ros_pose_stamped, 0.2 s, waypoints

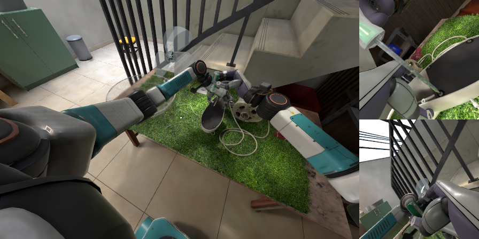R 623 157 273, -26 95 -18, 91 30 27, 17, tips 16 30 122, 21 62 123, 4 61 123, -12 59 119, -27 59 108. L 697 130 93, 20 -15 -97, -13 97 -18, 71, tips 15 -6 122, 21 -96 121, 3 -89 124, -12 -87 120, -28 -88 105. Camera 174 42 545, 53 35 -77, 55 -84 0
right_pose: {position: {x: 0.6233, y: 0.1572, z: 0.2726}, orientation: {x: -0.376, y: -0.670, z: -0.456, w: 0.450}}
right_gripper: {position: 0.0166}
right_thumb: {thumb_x: 0.0162, thumb_y: 0.0303, thumb_z: 0.1217}
right_index: {index_x: 0.0210, index_y: 0.0625, index_z: 0.1227}
right_middle: {middle_x: 0.0045, middle_y: 0.0612, middle_z: 0.1229}
right_ring: {ring_x: -0.0120, ring_y: 0.0587, ring_z: 0.1190}
right_little: {little_x: -0.0274, little_y: 0.0586, little_z: 0.1076}
left_pose: {position: {x: 0.6969, y: 0.1303, z: 0.0935}, orientation: {x: -0.076, y: 0.989, z: -0.085, w: 0.095}}
left_gripper: {position: 0.0712}
left_thumb: {thumb_x: 0.0151, thumb_y: -0.0060, thumb_z: 0.1223}
left_index: {index_x: 0.0207, index_y: -0.0958, index_z: 0.1212}
left_middle: {middle_x: 0.0031, middle_y: -0.0886, middle_z: 0.1235}
left_ring: {ring_x: -0.0125, ring_y: -0.0869, ring_z: 0.1195}
left_little: {little_x: -0.0276, little_y: -0.0880, little_z: 0.1046}

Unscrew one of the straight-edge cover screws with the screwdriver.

right_pose: {position: {x: 0.6234, y: 0.1578, z: 0.2665}, orientation: {x: -0.258, y: -0.745, z: -0.340, w: 0.513}}
right_gripper: {position: 0.0020}
right_thumb: {thumb_x: 0.0149, thumb_y: 0.0561, thumb_z: 0.1104}
right_index: {index_x: 0.0206, index_y: 0.0454, index_z: 0.1178}
right_middle: {middle_x: 0.0046, middle_y: 0.0538, middle_z: 0.1195}
right_ring: {ring_x: -0.0120, ring_y: 0.0548, ring_z: 0.1180}
right_little: {little_x: -0.0273, little_y: 0.0595, little_z: 0.1076}
left_pose: {position: {x: 0.6982, y: 0.1300, z: 0.0928}, orientation: {x: -0.078, y: 0.988, z: -0.089, w: 0.097}}
left_gripper: {position: 0.0563}
left_thumb: {thumb_x: 0.0169, thumb_y: -0.0208, thumb_z: 0.1213}
left_index: {index_x: 0.0214, index_y: -0.0908, index_z: 0.1222}
left_middle: {middle_x: 0.0031, middle_y: -0.0816, middle_z: 0.1231}
left_ring: {ring_x: -0.0123, ring_y: -0.0874, ring_z: 0.1196}
left_little: {little_x: -0.0276, little_y: -0.0881, little_z: 0.1049}
